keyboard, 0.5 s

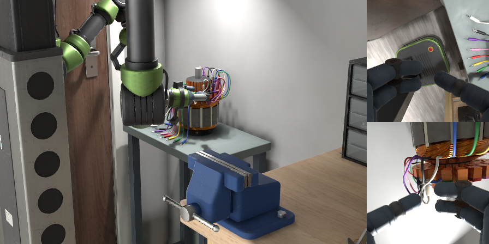R 39 514 1815, 52 13 84, -85 0 53, 14, tips 0 -16 129, 12 15 131, -12 15 130. L -179 463 1876, -19 98 -4, 97 19 13, 13, tips 0 16 130, 12 -14 131, -12 -14 131. Base. Camera 672, 0 32 95, 100 1 0

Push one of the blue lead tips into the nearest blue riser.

R> a16 f47 s8 k24 q2 j17 x1
